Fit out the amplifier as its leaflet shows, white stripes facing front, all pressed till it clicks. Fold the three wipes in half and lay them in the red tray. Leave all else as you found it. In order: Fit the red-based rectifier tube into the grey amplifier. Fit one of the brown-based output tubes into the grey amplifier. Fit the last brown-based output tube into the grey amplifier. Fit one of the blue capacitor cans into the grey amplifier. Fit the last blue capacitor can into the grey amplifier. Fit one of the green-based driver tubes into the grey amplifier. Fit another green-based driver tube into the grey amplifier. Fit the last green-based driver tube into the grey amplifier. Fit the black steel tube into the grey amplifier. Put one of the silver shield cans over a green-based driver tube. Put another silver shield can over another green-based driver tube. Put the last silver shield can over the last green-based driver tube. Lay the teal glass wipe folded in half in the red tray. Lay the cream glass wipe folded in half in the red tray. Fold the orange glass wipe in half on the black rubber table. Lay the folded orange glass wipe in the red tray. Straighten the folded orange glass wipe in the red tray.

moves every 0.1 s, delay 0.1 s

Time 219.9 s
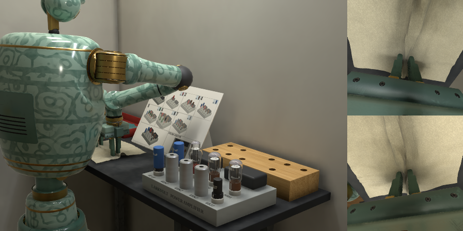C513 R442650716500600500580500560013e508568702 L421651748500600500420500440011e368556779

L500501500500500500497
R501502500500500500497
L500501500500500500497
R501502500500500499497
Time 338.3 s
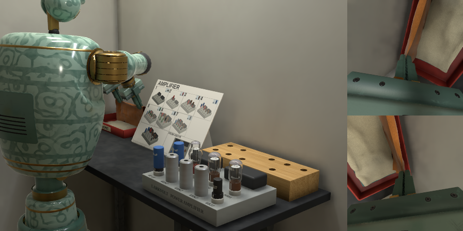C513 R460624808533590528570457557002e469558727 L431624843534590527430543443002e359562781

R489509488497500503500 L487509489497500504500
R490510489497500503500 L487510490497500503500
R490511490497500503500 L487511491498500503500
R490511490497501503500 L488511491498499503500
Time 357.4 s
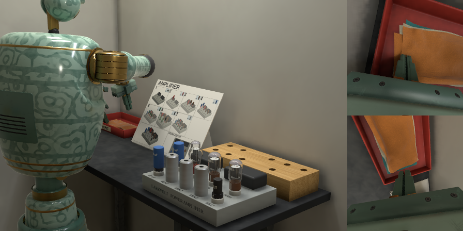C513 R449622798519597516575476562003e472561726 L415648836533590527564500423002e344569781

L497501498
hold
hold
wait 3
L499497499
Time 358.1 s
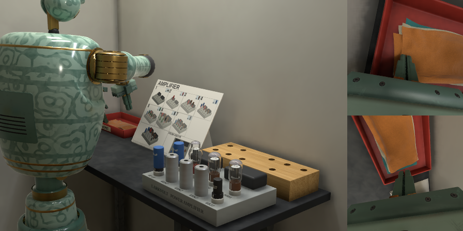C513 R449622798519597516575475562003e472561726 L415648836533590527564500423002e344569781

L499493499
L499488499
L500484499
L502479499499500501500
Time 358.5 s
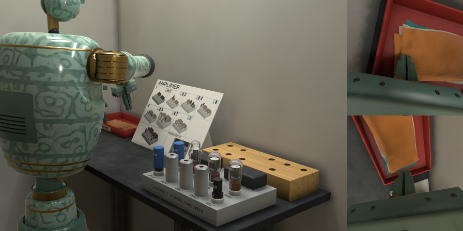C513 R449622798519597516575476562003e472561726 L414644836533591527564500423002e342566781

L502477498498500502500
L503477498497500503500
L504477497497500504500
L505477497497500504500
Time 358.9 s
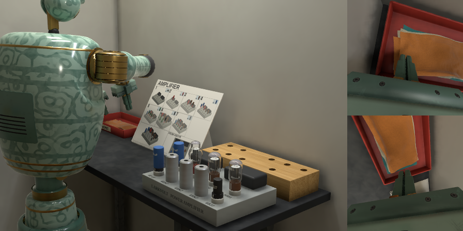C513 R449622798519597516575475562003e472561726 L416636836530592525564500423002e343563782

L505478496497501504500
L505477496497501504500
L506477496497500504500
L507478496497500503500e512485500
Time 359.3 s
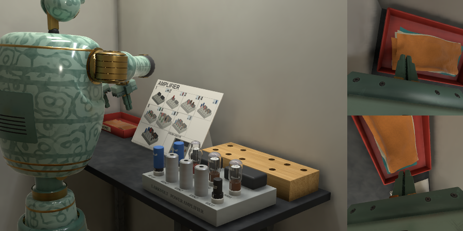C513 R449622798519597516575476562003e472561726 L418627834525595520563500423002e346557783

L508479495497500503500
L506481495498500503500
L506483495498500503500
L504487497
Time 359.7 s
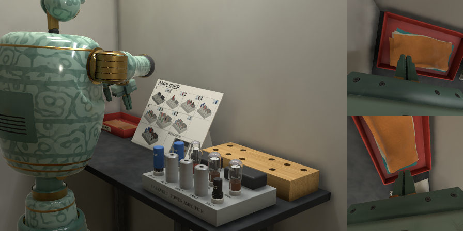C513 R449622798519597516575476562003e472560726 L421619833520596517563500423002e350552783

L503490497499500502500
L501495498
hold
hold
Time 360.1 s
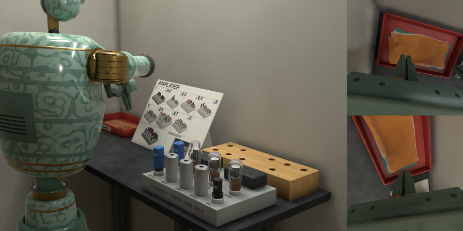C513 R449622798519597516575476562003e472560726 L422615832518597516564500423002e353550782

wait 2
R498496497499500501540 L499497497499500500540
R496492494499500501540 L497494495499500501540
R494487491498500502540 L495490492499500502540
R493483488498500503540 L494488490498500502540
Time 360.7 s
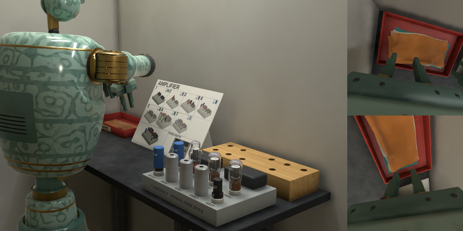C513 R449621797518597515575477562041e473560726 L421614831518597515564500423042e352549782

R491479485497500504540 L494486487497500503540
R489477484496500504529 L493484485497500504528
R488477482496500504500e509482498 L492483484497500504500
R487478480496500504500 L491483483497500504500
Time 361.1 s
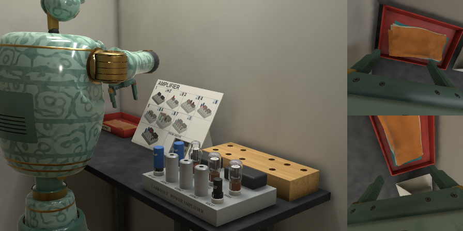C513 R445613792513598511576483563109e477555725 L419609826514598512564500423110e350545782

R486481478497500504500 L491485482497500504500
R486483476497500504500 L491485482497500504500
R486486474497500504500 L490488481496500504500
R486488474497500503500 L490490480496500504500e493488498
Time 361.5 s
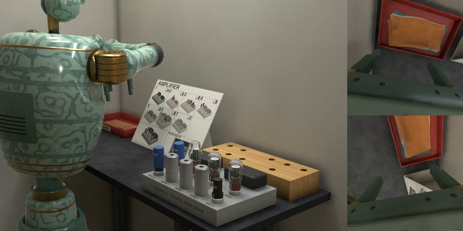C513 R439604782507600506577490563109e482548723 L415602819508599507564500423110e346539782

R487489477497500503500 L491492482497501503500e494487498
R489491480497500502500 L492493485498500503500e494490498
R492493484498500502500 L494494488498500502500
R495495489 L495496491498500502500
